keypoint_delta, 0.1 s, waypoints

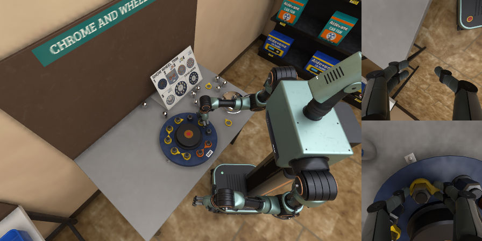R 153 1237 702, 0 100 0, 48 0 -88, 48, tips 0 -33 146, 12 32 147, -12 33 147. L 114 1130 143, -35 94 0, 90 33 -27, 52, tips 0 35 146, 12 -34 146, -12 -34 146. Base. Camera 1292, 0 87 50, 100 0 0

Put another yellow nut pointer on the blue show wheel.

R500501500495501510504501492t500495500i500506500m500506500 L499500501498499501506503498t500499500i500500500m500500500
